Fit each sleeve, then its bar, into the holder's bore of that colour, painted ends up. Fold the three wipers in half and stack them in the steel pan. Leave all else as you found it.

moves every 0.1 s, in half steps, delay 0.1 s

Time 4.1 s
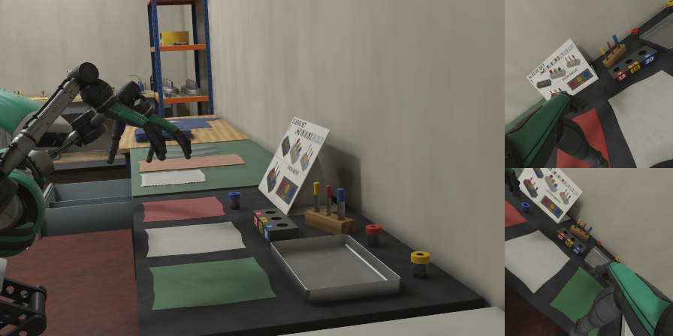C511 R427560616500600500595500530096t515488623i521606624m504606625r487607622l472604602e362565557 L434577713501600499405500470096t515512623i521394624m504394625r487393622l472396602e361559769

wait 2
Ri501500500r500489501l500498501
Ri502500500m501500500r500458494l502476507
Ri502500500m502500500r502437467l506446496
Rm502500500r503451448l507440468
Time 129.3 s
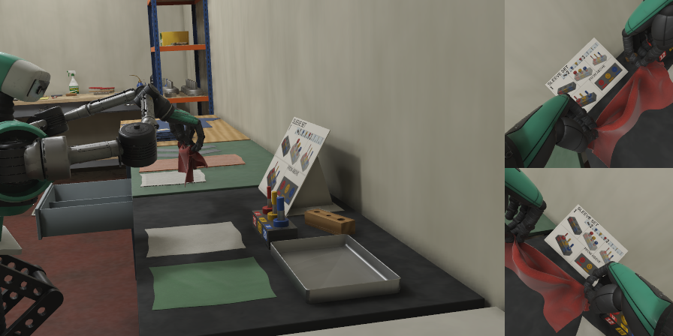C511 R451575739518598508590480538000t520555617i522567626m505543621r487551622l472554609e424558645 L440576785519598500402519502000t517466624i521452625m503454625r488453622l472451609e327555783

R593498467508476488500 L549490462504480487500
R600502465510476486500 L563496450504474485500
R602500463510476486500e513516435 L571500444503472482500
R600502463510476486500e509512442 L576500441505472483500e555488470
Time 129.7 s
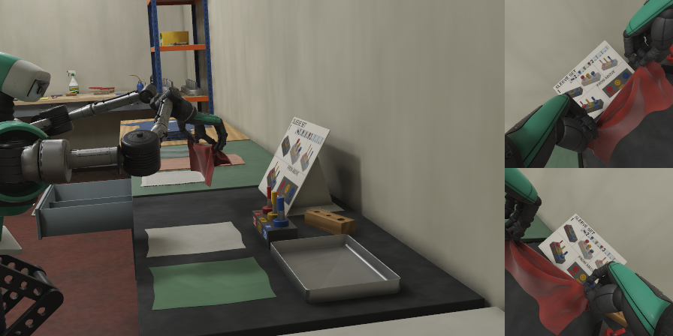C511 R470574733524595517581470550000t520555617i522567626m505543621r487551622l472554609e428561633 L451574777527596505405528488000t517466624i521452625m503454625r488453622l472451609e332554780

R602500463510476488500 L576500441506472481500e563488462
R602500465510476488500 L576498441506470481500e565490454
R600502465510476486500 L573502442503470482500m502510494
R593502467510478486500 L568500447503474484500
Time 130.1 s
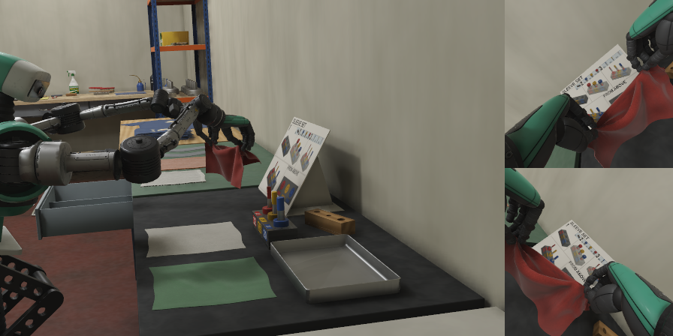C511 R491574727529592527569461561000t520555617i522567626m505543621r487551622l472554609e429564623 L467574766537592514413539471000t517465624i521452625m503454625r488453622l472451609e344552773

R584500468510480488500 L557500456504478485500
R562500479507486492500 L540500470503484488500
R539498486506492495500 L524500482502490492500
R516498496503496497500 L510500493
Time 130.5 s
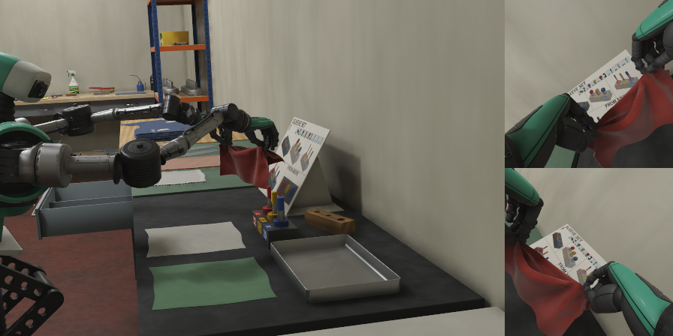C511 R506574722531588536558453567000t520555617i522567626m505543621r487551622l472554609e429566622 L478574758542588521421547461000t517466624i521452625m505454625r488453622l472451609e355553763

hold
L498498499
L498498499
hold
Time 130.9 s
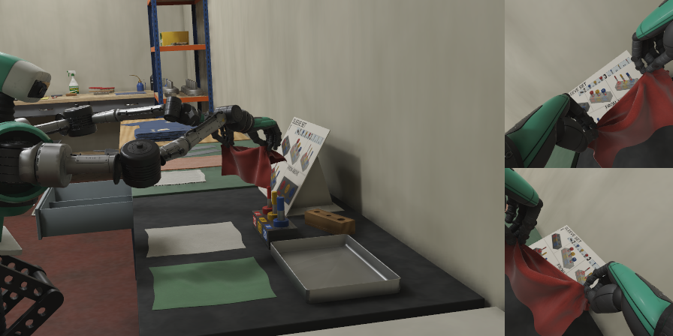C511 R508574721531587537556451567000t520555617i522567626m505543621r487551622l472554609e429566622 L479574757543588522422548460000t517466624i521452625m505454625r488453622l472451609e357553761

hold
hold
hold
hold
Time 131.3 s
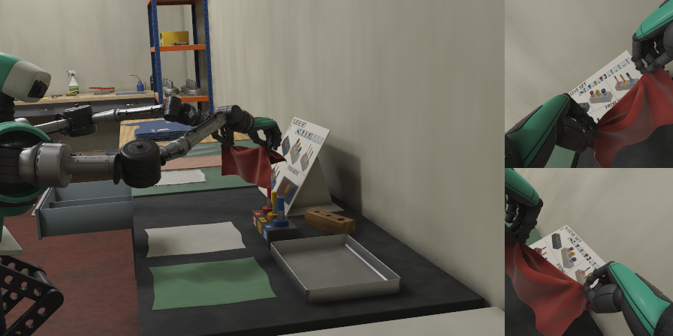C511 R508574721531587537557452567000t520555617i522567626m505543621r487551622l472554609e429566622 L479574757543588522422548460000t517466624i521452625m505454625r488453622l472451609e357553761

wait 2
B503496495
B508488484
R503500497 B514477471
B519467459
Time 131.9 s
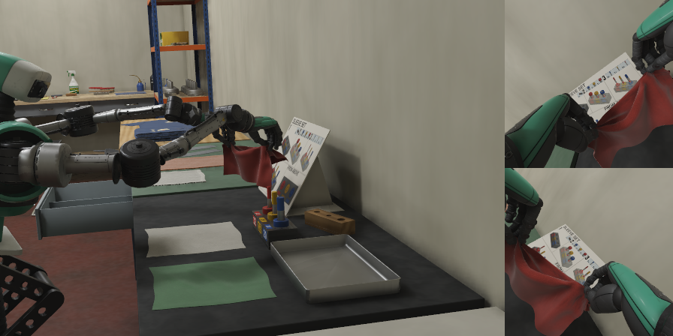C511 R509573718532587536557451566000t520555617i522567626m505543621r487551622l472554609e431566620 L481574755544588521421548461000t517466624i521452625m505454625r488453622l472451609e361553759

B524458450
B527452442
B529447436
B530445433
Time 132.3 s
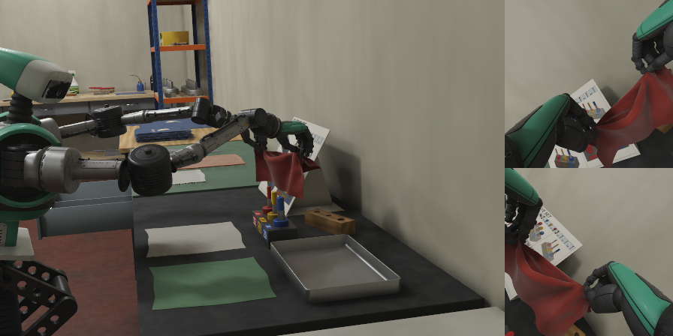C511 R532574681537588532566452558000t520555617i522567626m505543621r487551622l472554609e440566595 L509574721546588515417548472000t517465624i521452625m505454625r488453622l472451609e389553743

B531445433
B530448436
B527452440
B524458448
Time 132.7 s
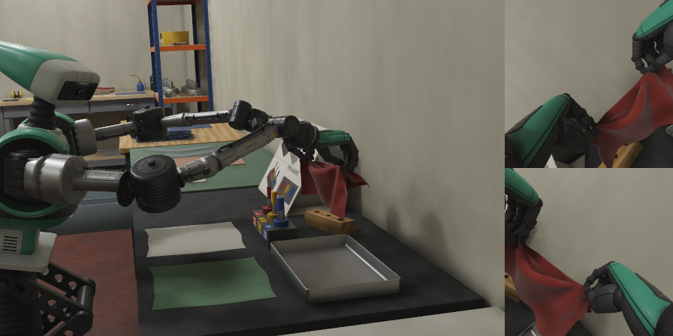C511 R555574625542588525576452544000t520555617i522567626m505543621r487551622l472554609e447566558 L539574669547588507413548489000t517465624i521452625m505454625r488453622l472451609e425553713

B520465457
B515475469
B509485481
hold
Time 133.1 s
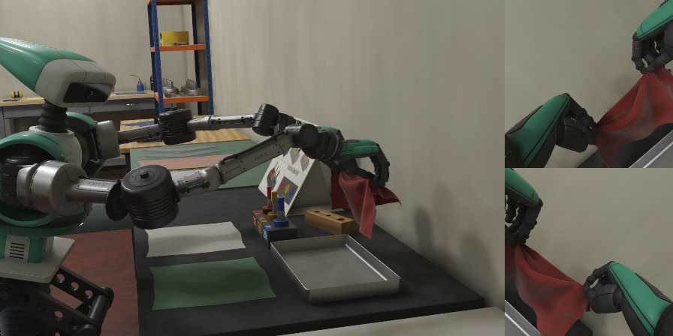C511 R563575583544587519581452534000t520555617i522567626m505543621r487551622l472554609e448566531 L554574629548588501412548500000t517465624i521451625m505454625r488453622l472451609e447553687

hold
hold
hold
hold
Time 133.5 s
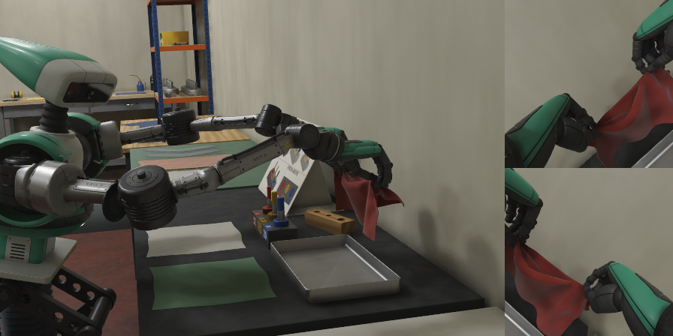C511 R563574583545587518581451534000t520555617i522567626m505543621r487551622l472554609e448566531 L554574629548588500412548500000t517465624i521451625m505454625r488453622l472451609e447553687

hold
hold
hold
hold
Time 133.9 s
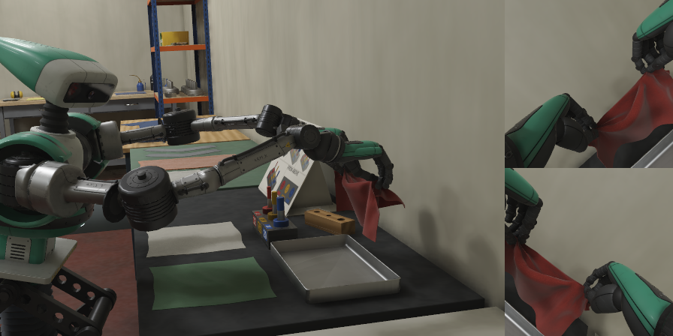C511 R563574582545587518581452533000t520555617i522567626m505543621r487551622l472554609e448566531 L554574628548588500412548501000t517465624i521451625m505454625r488453622l472451609e448553687

hold
hold
hold
hold
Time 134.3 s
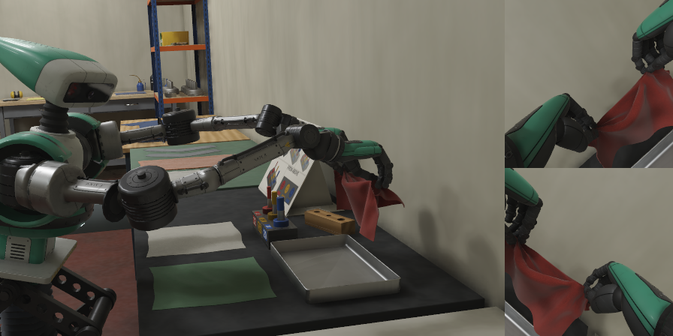C511 R563574583545587518581452533000t520555617i522567626m505543621r487551622l472554609e448566531 L554574628548588500412548501000t517465624i521451625m505454625r488453622l472451609e448553687

hold
hold
hold
hold
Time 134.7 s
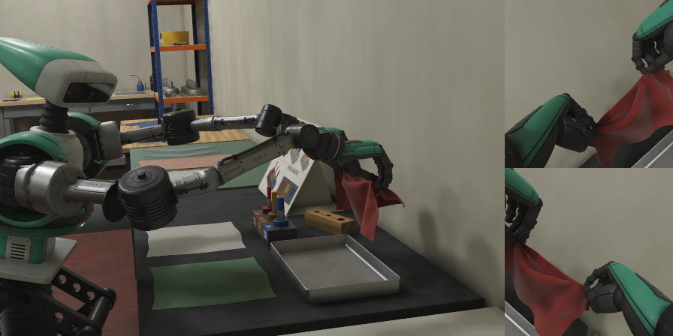C511 R563574583545587518581452533000t520555617i522567626m505543621r487551622l472554609e448566531 L554574628548588500412548501000t517465624i521451625m505454625r488453622l472451609e448553687

hold
hold
hold
R499510498 L499510496
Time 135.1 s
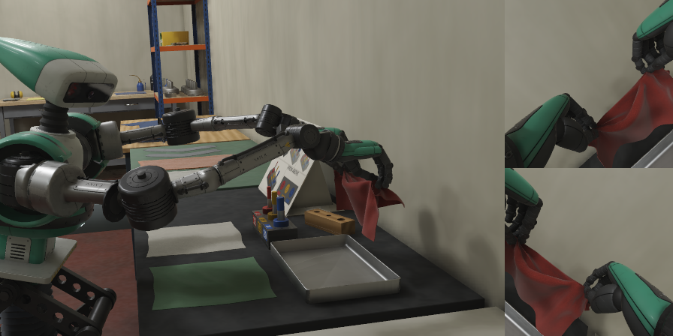C511 R563574583545587518581452533000t520555617i522567626m505543621r487551622l472554609e448566531 L554574628548588500412548501000t517465624i521451625m505454625r488453622l472451609e448553687

R498522493 L500522492500502500500
R496546484500502500500 L502546486
R497564480500504500500 L503562484500502500500
R501570484 L504570485499502498500
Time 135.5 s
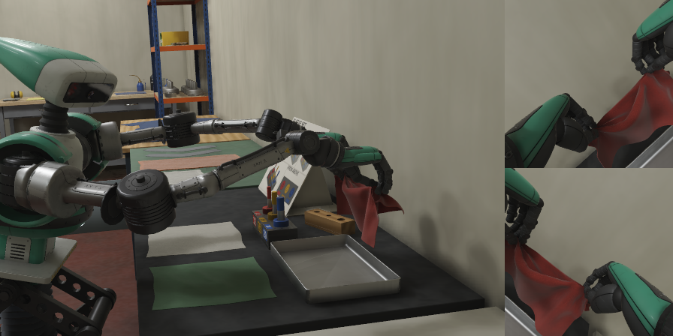C511 R563579581545587518581452533000t520555617i522567626m505543621r487551622l472554609e447568529 L554578627548588500412548501000t517465624i521451625m505454625r488453622l472451609e448555686

R502560492501502496500 L505560491499502496500
R503546497502502494500 L505546497500500494500e501520498
R500538500 L500536500
R492542498 L492542500500498500500
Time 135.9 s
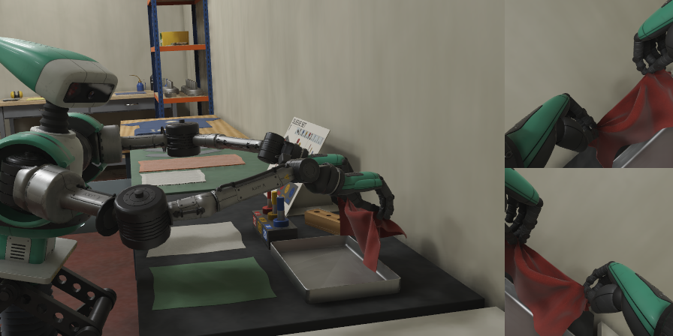C511 R564591579547587518581450531000t520555617i522567626m505543621r487551622l472554609e445575527 L556591625550587499413550502000t517465624i521451625m505454625r488453622l472451609e448561685

R483554495499502502500 L482556499
R469560491498502508500 L468558497500498506500
R459554492497502512500e479512471 L458554494500498513500
R452548492496502513500 L452548494500498515500
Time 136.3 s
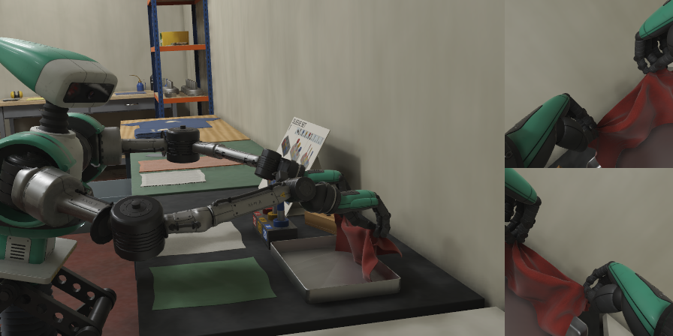C511 R559603578545588517582452530000t520555617i522567626m505543621r487551622l472554609e442580523 L551603624548588500412548501000t517465624i521451625m505454625r488453622l472451609e448567688

R450548492496502513500 L450548494500498515500e496508513
R454546493496502513500 L454544495500498515500e497506512
R457542492494502513500 L458540494500498515500e498506508
R459538492494502513500 L460538495500498515500
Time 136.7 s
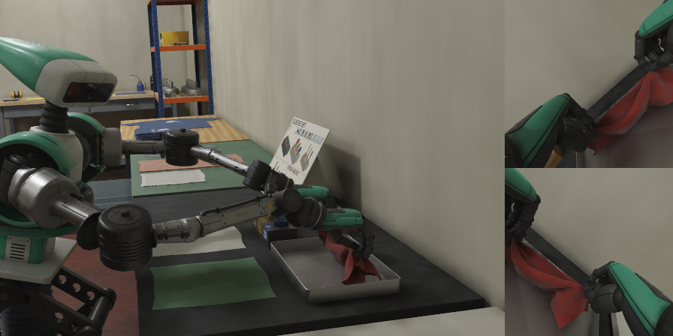C511 R551612576538591514586459530000t520555617i522567626m505543621r487551622l472554609e438581519 L542611623540592500408540500000t517465624i521451625m505454625r488453622l472451609e447568690

R460536493496500515500 L460538495500498515500
R460536493496502515500 L460536495500498515500
R460534493496502513500 L460534495500498515500
R467530492497502512500 L468528495500498513500
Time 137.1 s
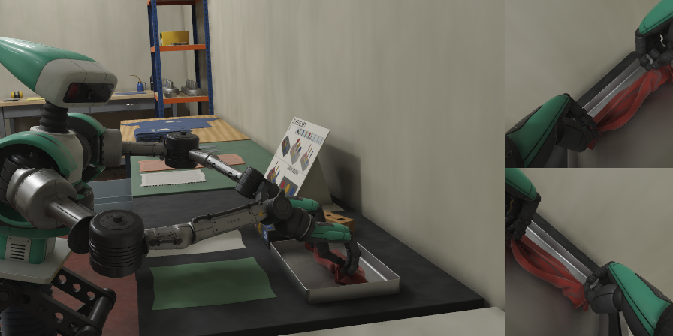C511 R542620574529595510590469530000t520555617i522567626m505543621r487551622l472554609e435582516 L534620622531595500405531498000t517465624i521451625m505454625r488453622l472451609e447570691

R476520495498500508500t500518489 L476520495500498508500t503463481i497523488
R488510499499500504500t499508495i498481493m500504501r500505500l500504500 L488510499501500504500t501472488i498513494m500503497r499494501l499495501
Rt496486504i499493498m499517504r500511500l499511500 Lt499493497i500495499m499488500r500489500l499488501
Rt496471507i499501499m499522504r500514500l500512500 Lt498509501i499482501m499476503r499480501l500481501
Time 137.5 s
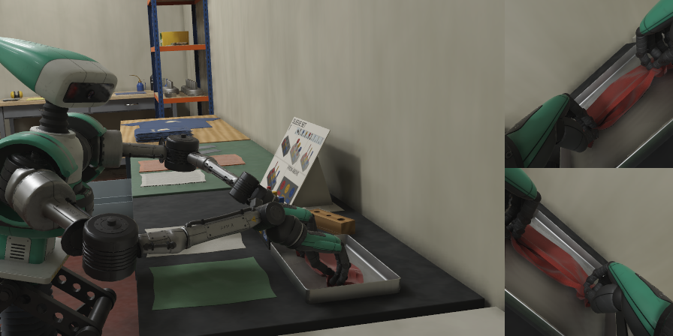C511 R537624573524597508592475530000t519555617i522567626m505543621r487552622l472554609e433583513 L529624621525597501403525497000t517465624i521451625m505453625r487452622l472450609e446572691

Rt496468507i500503499m500519503r500509499l500512500 L500500500t497513501i499480500m500480501r501486500l500486500
Rt497476504m500515501r500509500l501509500 Lt498514501i499483500m500488499r501491499l501494499
Rt499491501m500507501 Lt499506500i500494499m500497498r500495499l501495499
Rt500498500 Lt500501500
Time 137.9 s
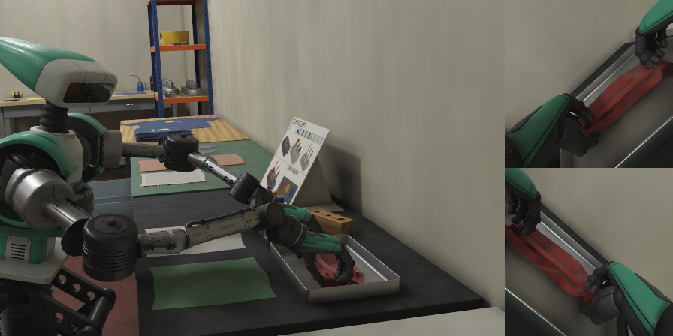C511 R537625573524597508592475530027t515525624i521568625m504567625r487566621l472570610e433583514 L529624621525597501403525498029t515475624i521431625m504431626r488434622l472432610e446572691

Li500501500
Rm500499500
hold
Rt500500501
Rt500501500i500501500r500498500l500498500
Rt500505499i500499500m500498499r500495500l500495500
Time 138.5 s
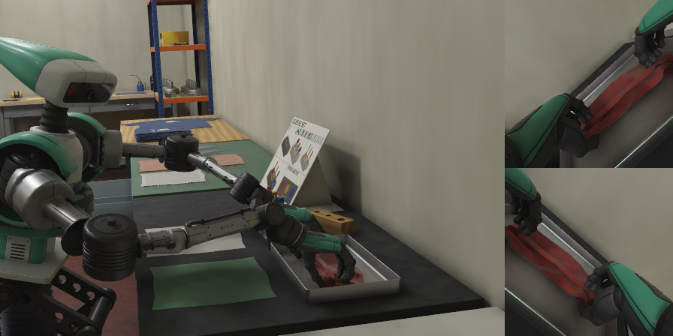C511 R537624573524597508592475530030t515524624i521569625m504569625r487570622l473572609e433583514 L529624621525597501403525498031t515476624i521430625m504430625r487430621l472428609e446572691

R498496499t500504499m500499499r500496500l500496500 L498496499t500505500i500495500m500495500r500495500l500495500
R494488498t500499500i500501500m500502500r500501500l500501500 L494488500
R488474497t500493501i500505501m500505501r500507500l500507500 L488476499
R482462497t500492501i500506501m500506501r500508500l500509500 L480462496i500499500m500499500e500478508
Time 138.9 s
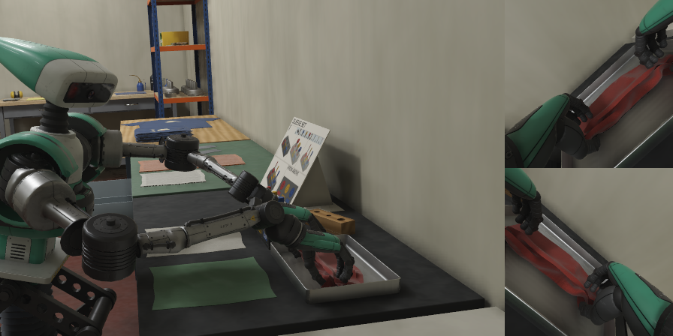C511 R536623573524597508592475530031t515525624i521571625m504571625r487569622l472571610e432582513 L528622621525597501403525498040t515480624i521426625m504425625r487426621l472424609e446571692

R478454496r500506500 L478454496e499474510
R476452495i500501500 L476452495e499474510
R480450498t500496500i500503500m500503500r500504500l500503500 L480452498t500506500i500495500m500495500r500494500l500494500
R486448498t500491500i500508500m500508500r500508500l500508500 L485448500t500511500i500489500m500489500r500489500l500488500
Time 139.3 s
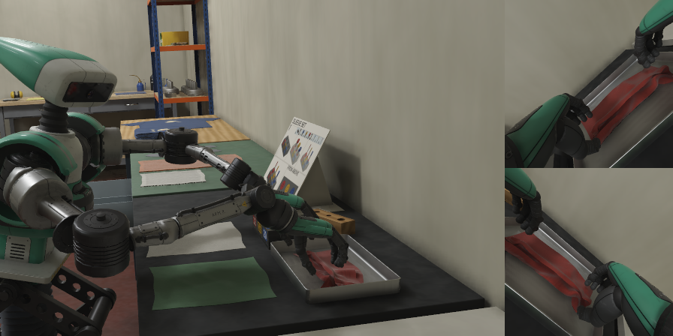C511 R532614572524597508592475530040t515519625i521574626m504575626r487575622l472577610e430580510 L524614620525597501403525498041t515481624i521425625m504425625r487425621l472423609e446567694

R492450500t500487500i500513500m500513500r500513500l500513499 L492452500t500516500i500485500m500485500r500484500l501488499
R496464499t500484500i500516500m500516500r500516500l500514497 L494464498t500517500i500483500m500483500r500484500l501488497
R498478501t500483500i500517500m500517500r500517500l500513496 L499478498t500517500i500483500m500483500r500484500l500488496
Rt500483499i500516499m500517500r500514500l500513494 Lt500515499i500488500m500484500r501487500l499488495
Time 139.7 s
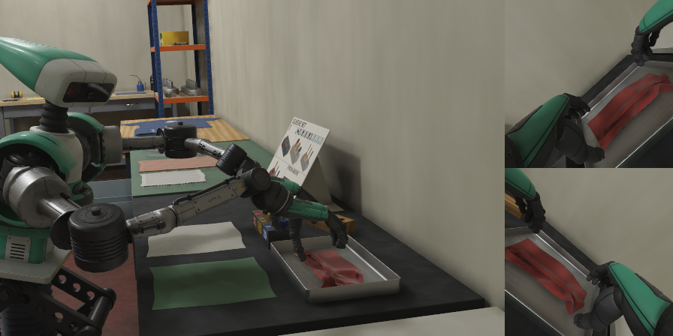C511 R530606572524597508592475530072t515503625i521591626m504591626r487591622l472592608e430577508 L522606620525597501403525498079t515500625i521406626m504406625r487406622l473407608e446564695

Rt500487498i500511498m500513499r500512499l500510495 L500498500i500493499m500490500l499491495
Ri500506498 Li500496499r500494500
Rr500504500
Lt500501500
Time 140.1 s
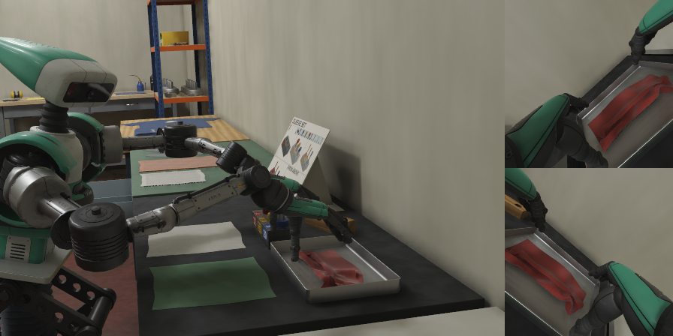C511 R530605572524597508592475530096t515488623i521602625m504606625r487606621l472603603e430577508 L522605620525597501403525498096t515511623i521395624m504394625r488394622l472398604e446563695

B493503501
B480507504
B465512506
B453516508
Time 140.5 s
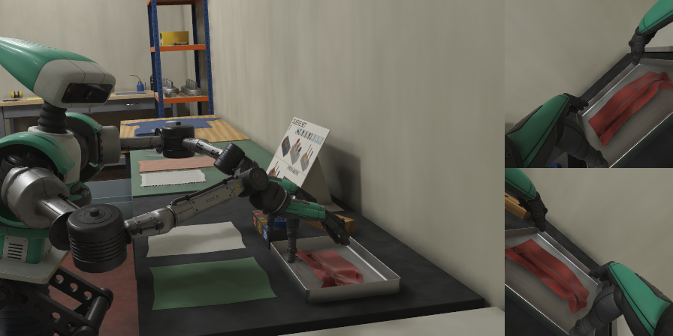C511 R527607574523597508592476531096t515487623i521602625m504607625r487607622l472603603e427577510 L519606622524597501403524497096t515512623i521394624m504394625r487393622l472399604e443563696

B444519510
B440521511
B440521511
B445519510
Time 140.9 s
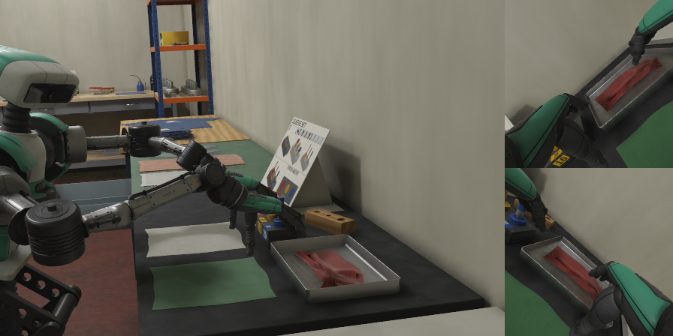C511 R504605586524597509591475533096t515487623i521602625m504607625r487607622l472603603e409577518 L494605633525597502403525494096t515512623i521394624m504394625r487393622l472399604e419563705

B452516509
B464513507
B477508504
R507504498499500502500
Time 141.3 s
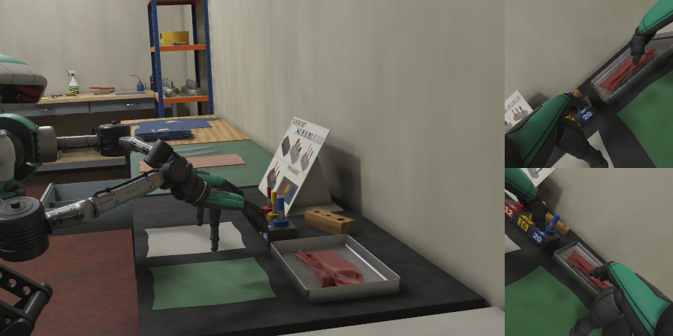C511 R485604595524597509590474535096t515487623i521602625m504607625r487607622l472603603e391577525 L474604642525597502404525492096t515512623i521394624m504394625r487393622l472399604e396563712

hold
hold
hold
hold
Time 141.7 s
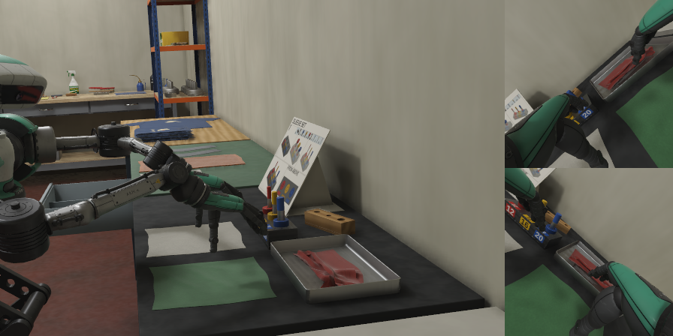C511 R486606595523597509590476535096t515487623i521602625m504607625r487607622l472603603e389577526 L475606642524597502403525492096t515512623i521394624m504394625r487393622l472399604e394563713

hold
hold
hold
R500502500
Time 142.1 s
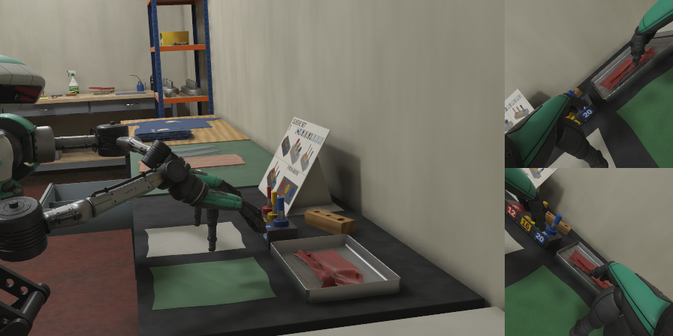C511 R485605595523597509590475536096t515487623i521602625m504607625r487607622l472603603e389577526 L474605642525597502403525492096t515512623i521394624m504394625r487393622l472399604e394563713

hold
hold
R498498508 L496498507
R495498517499500502500 L495500517499500502500
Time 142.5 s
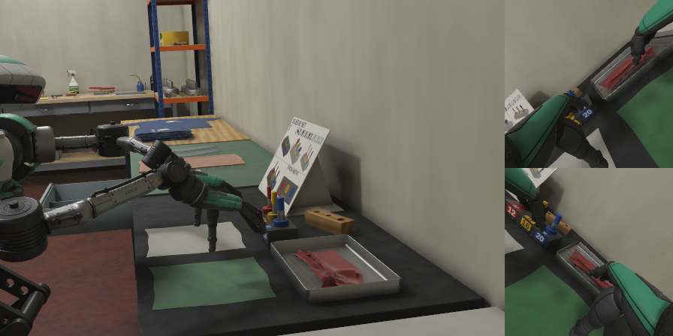C511 R485605595523597509590475536096t515487623i521602625m504607625r487607622l472603603e389577526 L474605643525597502403525492096t515512623i521394624m504394625r487393622l472399604e394563713

R487498538499502504500 L488500540499500504500
R479498556498502508500 L482498563500500508500
R471498579495502509500 L474496582499502510500
R465496592495504509500 L470496595499502510500e453492574
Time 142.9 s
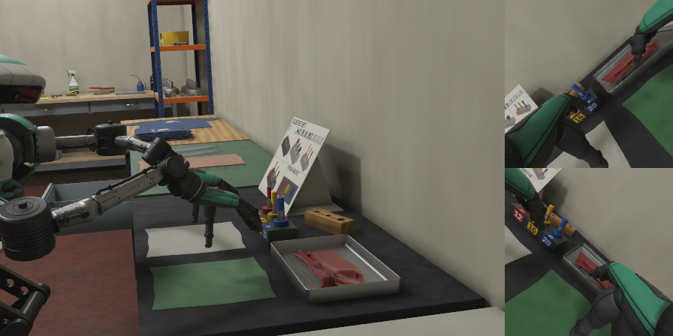C511 R482605603519598508591479535096t515487623i521602625m504607625r487607622l472603603e392577529 L471605651521598502403521492096t515512623i521394624m504394625r487393622l472399604e391564719

R463496600495504509500 L468498603499502512500e447490576
R462496601497504512500 L468496603499502512500e441490572
R465498600497504512500 L468498603500502513500e439496568
R465496600497504512500 L468496603500502513500e436494561
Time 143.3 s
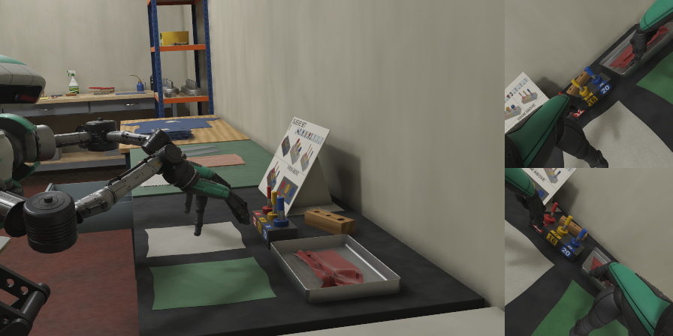C511 R474605623512599505594487533096t515487623i521602625m504607625r487607622l472603603e399578540 L464605672514599501401514493096t515512623i521394624m504394625r487393622l472399604e380562734

R463498600495504511500 L468498603500500515500e436496554
R463496600495504511500 L468496603499500512500e436496548
R465498592497504510500 L470498595499502512500e440496541
R470496581498502508500 L473498584499502510500
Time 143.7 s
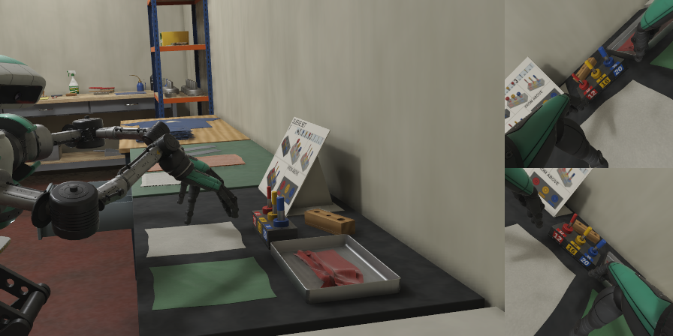C511 R467605643505600501595495530096t515487623i521602625m504607625r487607622l472603603e406577556 L458604693505600500400505494096t515512623i521394624m504394625r487393622l472399604e367561746

R478498560498502508500e511486555 L482498563500500508500
R486498540 L488498542500500506500
R492498519 L494498521
hold
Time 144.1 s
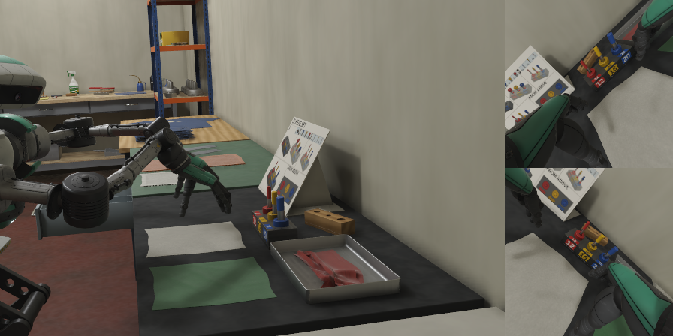C511 R463604655500600500596500529096t515487623i521602625m504607625r487607622l472603603e409574568 L454604705500600500400500495096t515512623i521394624m504394625r487393622l472399604e359561751

hold
hold
hold
L498488499t500495501i500507501m500504500r500504500l500504502
L498474499t500489501i500513501m500510500r500510500l500509504
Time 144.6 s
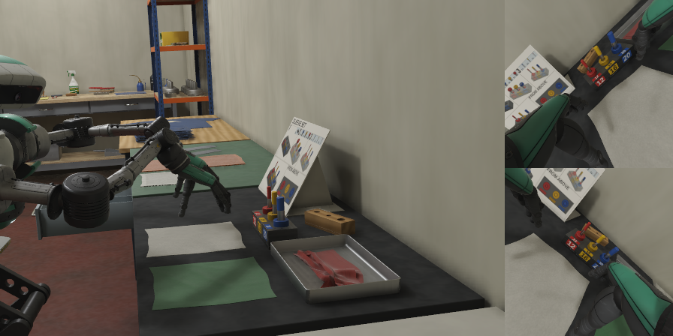C511 R463604655500600500596500529096t515487623i521602625m504607625r487607622l472603603e409574569 L454604705500600500400500495096t515512623i521394624m504394625r487393622l472399604e358561751

L500450500t500486501i500514501m500512500r500511500l500511505
L500430500i500512500m500512500r500511500l500512502
L500416500i500512500m500512500r500511500l500512501
L500418500i500511500m500512500r500511500l500510500
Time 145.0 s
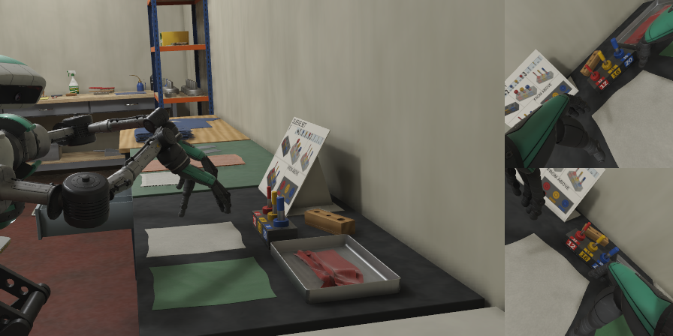C511 R463604655500600500596500529096t515487623i521602625m504607625r487607622l472603603e409574569 L454593705500600500400500495071t515497627i521412625m504408625r487407622l473416610e359558750

L500438500t500498498i500512500m500512500r500511500l499508500
L500460500t500492500i500511500m500512500r500512500l500503500
L500482500t500488500i500505500m500510500r500512500l500503500
Lt500488500i500503500m500505500r500505500
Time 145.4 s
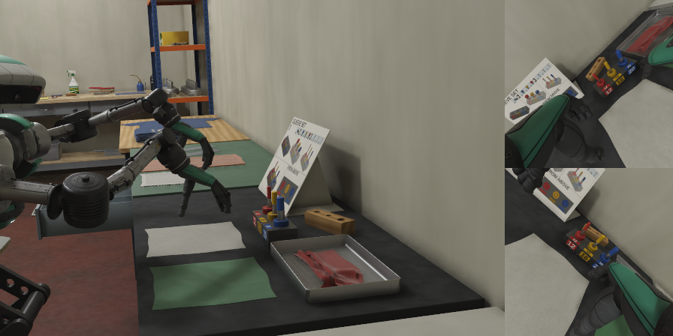C511 R463604655500600500596500529096t515487623i521602625m504607625r487607622l472603603e409575569 L454583705500600500400500495055t515493624i521426626m504422626r487420622l472424610e360556750

Lt500489500m500503500r500504500
Lt500497499i500504499m500503499
Lt501487497i500509498m500505498
Lt500499500i501500500m500501500 B501499500
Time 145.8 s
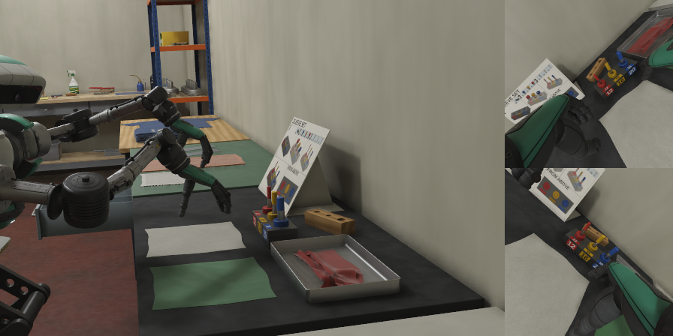C511 R463604655500600500596500529096t515487623i521602625m504607625r487607622l472603603e409575569 L454582705500600500400500495035t515480624i521430625m504429625r487428622l473426610e361555750

Lt501492499i500502500m500501500 B505497499
Lt500503501i500495501m500498501 B511494497
B518491495
L505502497 B523489494
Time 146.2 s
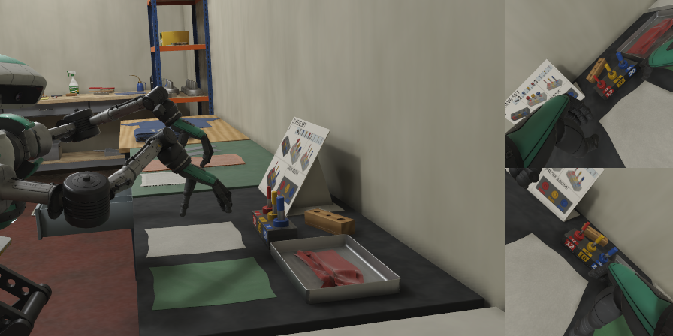C511 R464604654501600500596499529096t515487623i521602625m504607625r487607622l472603603e411574567 L455581704500600500400500495028t516474623i521432625m504430625r487428622l473426610e363555748

Lm500499500 B528486494
B531484493
B534482492
B536481490
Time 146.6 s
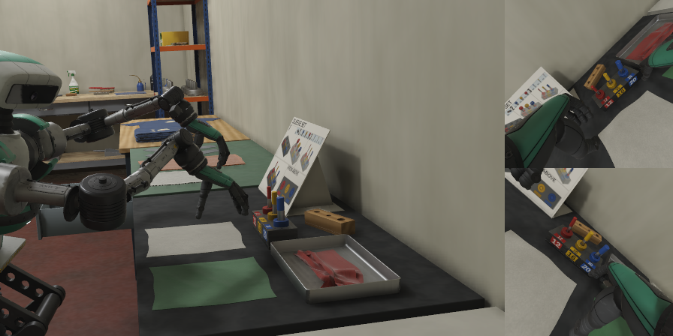C511 R476604647501600500596499527096t515487623i521602625m504607625r487607622l472603603e421575561 L468582697500600500400500497034t515477624i521429625m504429625r487428622l473426610e376555743

R500500500 B538480490
B539480490
B538481491
B535482492
